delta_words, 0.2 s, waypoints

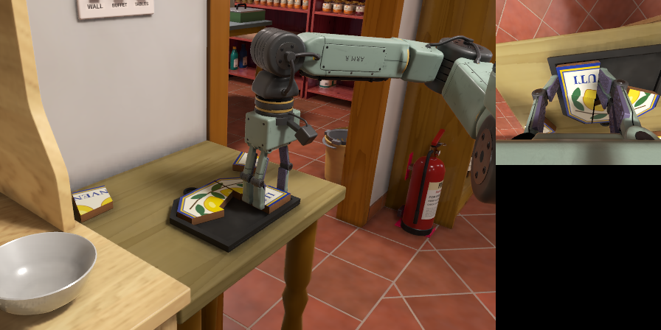R 52 374 732, 0 100 0, -70 0 -71, 64. Base. Camera 409, 2 41 91, 100 -4 0

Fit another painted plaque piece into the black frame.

R right 1 down 3 away 1 tipaway 0 close 9 B500500500
